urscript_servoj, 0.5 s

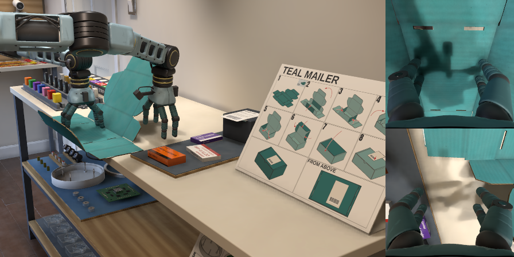R joints 89 14 -111 50 -68 69 116, 600 -101 874, -1 16 -99, -10 98 16, 96, tips 19 -56 131, 19 56 131, -19 56 131, -19 -55 131. L joints 63 44 -82 106 -112 85 68, 432 151 836, 0 0 -100, 99 10 0, 105, tips 19 61 131, 19 -61 131, -19 -61 131, -19 61 131. Torso joints 701. Base. Camera 19 -1390 1275, 46 85 -28, 88 -48 -1
servoj([1.5548, 0.2465, -1.9376, 0.8735, -1.1915, 1.2033, 2.0194]) # right
rq_move(37) # right
set_thumb([0.019, -0.056, 0.131]) # right
set_index([0.019, 0.056, 0.131]) # right
set_middle([-0.019, 0.056, 0.131]) # right
set_ring([-0.019, -0.055, 0.131]) # right
servoj([1.0975, 0.7644, -1.4273, 1.8575, -1.9492, 1.4877, 1.1848]) # left
rq_move(15) # left
set_thumb([0.019, 0.061, 0.131]) # left
set_index([0.019, -0.061, 0.131]) # left
set_middle([-0.019, -0.061, 0.131]) # left
set_ring([-0.019, 0.061, 0.131]) # left
set_torso([0.701])
set_base([0.000, 0.000, 0.0000])

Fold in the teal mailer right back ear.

servoj([1.6304, 0.4207, -2.0082, 1.3285, -1.2871, 1.0785, 2.2900]) # right
rq_move(11) # right
set_thumb([0.019, -0.061, 0.131]) # right
set_index([0.019, 0.061, 0.131]) # right
set_middle([-0.019, 0.061, 0.131]) # right
set_ring([-0.019, -0.061, 0.131]) # right
servoj([1.0822, 0.7551, -1.4384, 1.8340, -1.9657, 1.4642, 1.1682]) # left
rq_move(14) # left
set_middle([-0.019, -0.061, 0.132]) # left
set_base([0.000, 0.000, -0.0005])
